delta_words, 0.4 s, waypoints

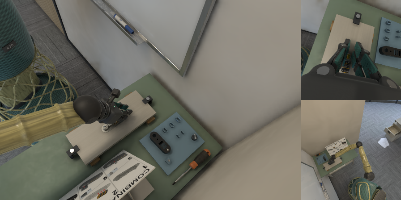R -36 740 352, 44 82 37, 64 0 -77, 16. Base. Camera 1595, 8 87 49, 100 -10 0

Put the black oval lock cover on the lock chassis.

R right 10 up 25 near 5 cw 5 open 2 B500500500
